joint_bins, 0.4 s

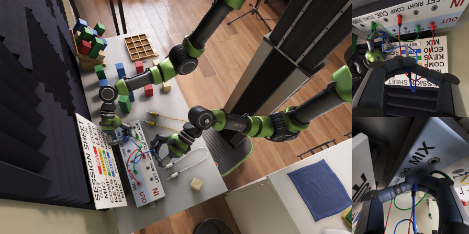R joints 13 22 61 56 -63 147, 626 -180 835, -10 60 -79, -96 -27 -9, 0, tips 0 -4 125, 12 0 125, -12 15 132. L joints -35 0 109 -50 -67 -68, 574 -21 983, 68 -38 -63, 54 84 7, 0, tips 0 7 126, 12 1 128, -12 -14 132. Torso joints 673. Base. Camera 679 177 1747, -32 -32 -89, -80 60 7

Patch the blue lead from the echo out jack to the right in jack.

128 130 125 127 128 128 0 128 128 128 128 128 128 128 128 128 128 129 127 128 128 128 0 128 128 128 128 128 128 128 128 128 128 128 128 128
